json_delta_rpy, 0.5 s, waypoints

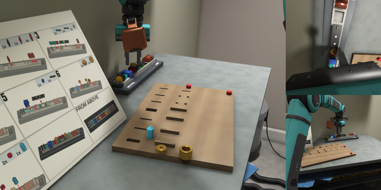R 847 -309 69, 0 0 -100, -78 -63 0, 26. Camera 218 395 358, 58 -71 -40, -77 -64 1

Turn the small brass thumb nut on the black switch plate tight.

{"arm": {"position": {"x": -0.4, "y": -1.0, "z": -0.3}, "rotation": {"roll": -0.2, "pitch": 0.0, "yaw": 16.1}, "grip": 0.17}}
